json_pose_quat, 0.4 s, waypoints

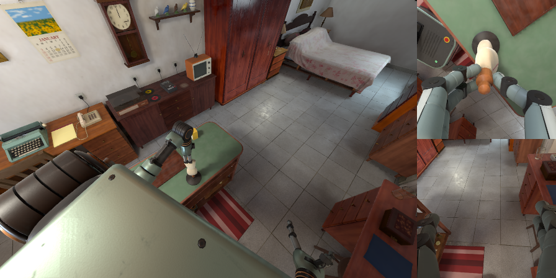R 329 -298 304, 85 -18 -50, -23 -97 -3, 126, tips 0 -75 146, 12 74 147, -12 74 147. L 410 320 279, 0 1 -100, 85 53 0, 15, tips 0 16 146, 12 -15 147, -12 -16 146. Base. Head 30 52. Camera 116 12 967, 53 32 -78, 50 -87 -1
{"right": {"position": [0.329, -0.298, 0.304], "rotation": [0.046, 0.859, -0.106, 0.499], "gripper": 0.126, "thumb": [0.000, -0.075, 0.146], "index": [0.012, 0.074, 0.147], "middle": [-0.012, 0.074, 0.147]}, "left": {"position": [0.410, 0.320, 0.279], "rotation": [0.002, -0.486, -0.874, -0.002], "gripper": 0.015, "thumb": [0.000, 0.016, 0.146], "index": [0.012, -0.015, 0.147], "middle": [-0.012, -0.016, 0.146]}, "base": [0.000, 0.000, 0.000], "head": [0.523, 0.908]}

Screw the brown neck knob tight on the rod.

{"right": {"position": [0.328, -0.298, 0.304], "rotation": [0.046, 0.859, -0.105, 0.499]}, "left": {"position": [0.408, 0.322, 0.279], "rotation": [0.003, -0.085, -0.996, -0.002], "gripper": 0.024, "thumb": [0.000, 0.021, 0.146], "index": [0.012, -0.021, 0.147], "middle": [-0.012, -0.020, 0.146]}, "head": [0.509, 0.907]}
